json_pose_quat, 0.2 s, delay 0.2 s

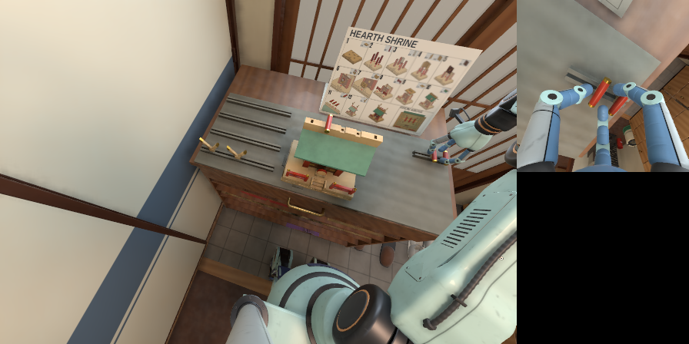R 560 -301 50, 1 0 -100, -1 -100 0, 36, tips 0 -26 147, 22 13 147, -22 13 147. Base. Camera 30 228 641, 40 12 -91, 30 -95 0
{"arm": {"position": [0.560, -0.301, 0.050], "rotation": [0.002, -1.000, 0.005, -0.003], "gripper": 0.036, "thumb": [0.000, -0.026, 0.147], "index": [0.022, 0.013, 0.147], "middle": [-0.022, 0.013, 0.147]}, "base": [0.000, 0.000, 0.000]}

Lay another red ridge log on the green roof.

{"arm": {"position": [0.560, -0.301, 0.043], "rotation": [0.001, -1.000, 0.005, -0.004], "gripper": 0.029, "thumb": [0.000, -0.020, 0.147], "index": [0.018, 0.010, 0.147], "middle": [-0.017, 0.010, 0.147]}}
